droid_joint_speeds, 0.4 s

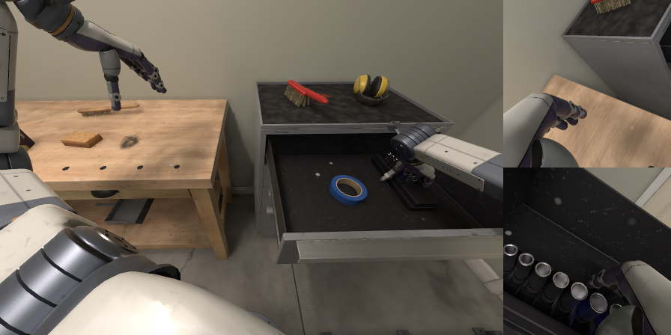R joints 94 22 -107 60 -117 81 -72, 737 -238 17, 10 6 -99, 46 -89 0, 96, tips 15 -8 124, 21 102 125, 4 103 125, -13 103 122, -28 100 104. L joints 9 87 48 112 96 -109 22, 351 457 317, 0 0 -100, -100 0 0, 96, tips 15 12 123, 21 -106 124, 4 -106 125, -13 -107 122, -28 -104 102. Torso joints 546. Base. Head 28 44. Camera 122 39 466, 64 34 -69, 47 -88 0

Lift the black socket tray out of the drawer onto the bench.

[0.00, 0.00, 0.00, 0.00, 0.00, 0.00, 0.00, 0.15, 0.000, 0.021, 0.000, 0.000, -0.018, 0.001, 0.000, -0.022, 0.000, 0.000, -0.022, 0.000, 0.001, -0.022, 0.009, 0.00, 0.00, 0.00, 0.00, 0.00, 0.00, 0.00, 0.00, 0.000, 0.000, 0.000, 0.000, 0.000, 0.000, 0.000, 0.000, 0.000, 0.000, 0.000, 0.000, 0.000, 0.000, 0.000, 0.000, 0.000, 0.000, 0.000, 0.00, 0.00]
